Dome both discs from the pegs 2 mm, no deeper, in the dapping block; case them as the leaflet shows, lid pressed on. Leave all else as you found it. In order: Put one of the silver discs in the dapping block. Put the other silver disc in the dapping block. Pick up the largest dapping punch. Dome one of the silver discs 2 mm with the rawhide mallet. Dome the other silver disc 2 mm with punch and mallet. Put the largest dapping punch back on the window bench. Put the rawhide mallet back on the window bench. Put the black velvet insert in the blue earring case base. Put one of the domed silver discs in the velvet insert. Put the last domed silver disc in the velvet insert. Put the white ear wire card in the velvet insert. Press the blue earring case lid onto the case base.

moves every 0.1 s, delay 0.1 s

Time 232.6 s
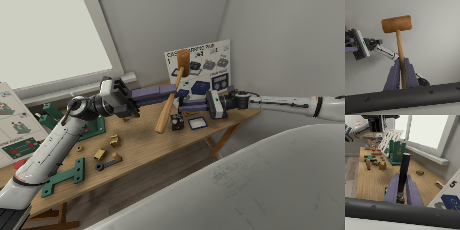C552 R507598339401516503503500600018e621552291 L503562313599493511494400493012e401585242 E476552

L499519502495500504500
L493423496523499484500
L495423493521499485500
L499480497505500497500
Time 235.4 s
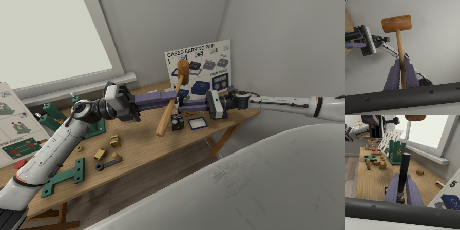C552 R507598339401516503503500600018e621552291 L502556312599487511489402486013e402585242 E476552

L502538503489500508500
L502529502492500506500
L501515501496500503500
L500505501499500501500
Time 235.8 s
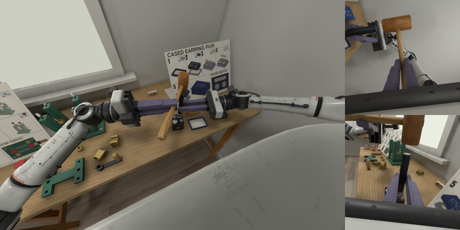C552 R507598339401516503503500600018e621552291 L503568313599498512498400499012e400584241 E476552

L500500500501500500500
hold
L500495500502500498500
L498477498507500495500
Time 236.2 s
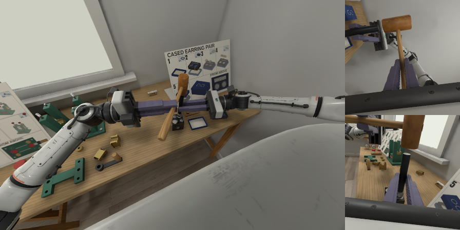C552 R507598339401516503503500600018e621552291 L503568313599497512497400498012e400584241 E476552

R501502501501499500500 L497459495512499491500
L498459495512499491500
L500479498
L505546505487501509500
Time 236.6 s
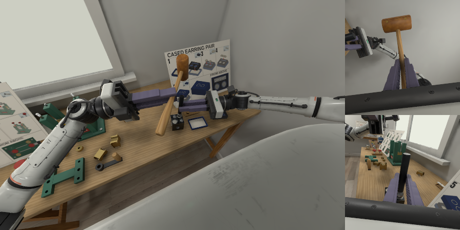C552 R507598339401516502502500600018e620553291 L502554312598486512488402484012e401585241 E476552

L506594508474501519500
L499519502495500503500
L493423496522499484500
L494423494521499485500
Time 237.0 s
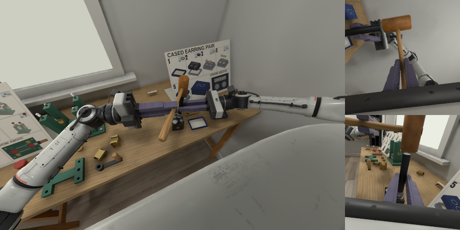C552 R507598339401516502502500600018e621553291 L503558312599487511489401488013e402585241 E476552

L499481498505499497500
L505560505483500513500
L506600508472500521500
L499519502495500503500
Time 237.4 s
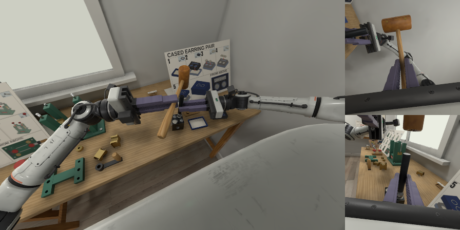C552 R507598339401516502502500600018e621553291 L504573313599501512501400504015e399583241 E476552

L493422496522499484500e511510500
L495423494521499485500e510507503
L499480497506500497500e502501502
L505559505483500513500
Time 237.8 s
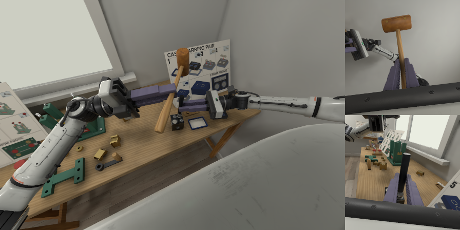C551 R507598339401516502502499600018e620553291 L502552312598484511486403483013e402586241 E476552

L506600508472500521500
L499519502496500503500
L493423496522499484500
L495423494521499485500
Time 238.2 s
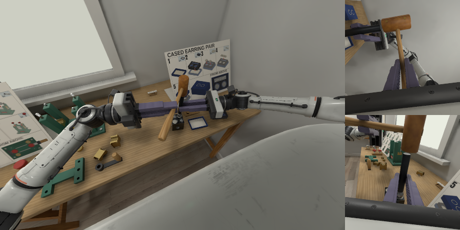C552 R507598339401516502502500600018e621552291 L502558312599488512489401488013e401586241 E476552

L499480498505500496500
L505559505483500512500
L506600508472500521500
L499518502495500504500
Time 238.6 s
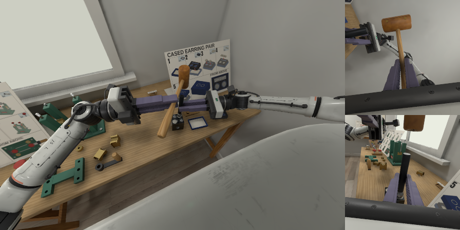C552 R507598340401516502502500600018e621553291 L504573313599501512500400504015e400584241 E476552

L493423496522499484500
L495423494521500485500
L499480498506500497500
L505559505483500513500
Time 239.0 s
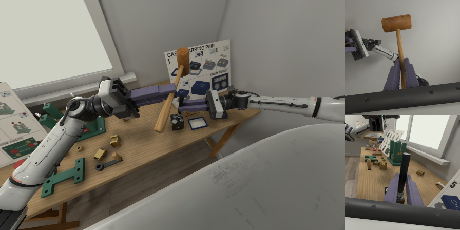C552 R507598339401516502502500600018e620553291 L502552312598484511486403482013e402585242 E476552

L506600508471500521500
L499518502495500503500
L493423496523499483500
L495423494522499485500
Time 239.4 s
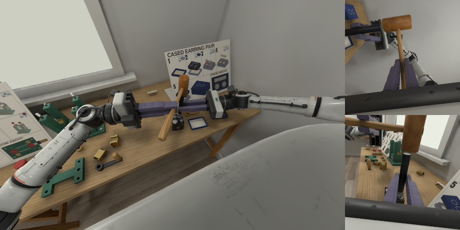C552 R507598339401516502502500600018e621552291 L502558312599487511489401488013e401585241 E476552

L499480498505499497500
L505559505483500513500
L506600507472501521500
L499518502496500503500
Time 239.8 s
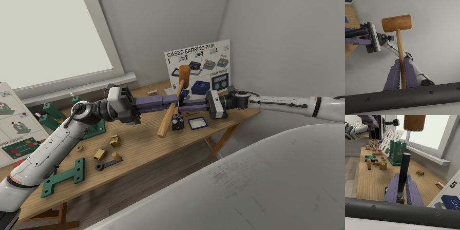C552 R507598340401516502502500600018e621553291 L504573313599501512501400504015e399583242 E476552

L494423496523499484500e511510499
L495423494521499485500
L499480498505500496500
L504559505483500512500
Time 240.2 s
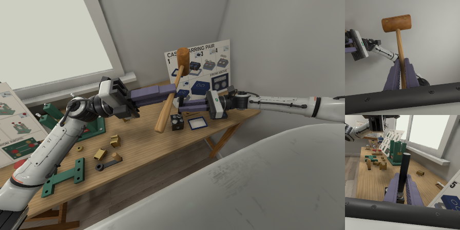C552 R507599339401516502502499600018e620553291 L502552312598484511486403482013e402586241 E476552

L506600508471500521500
L499519502495500504500
L493423496523499484500
L495423494521499485500
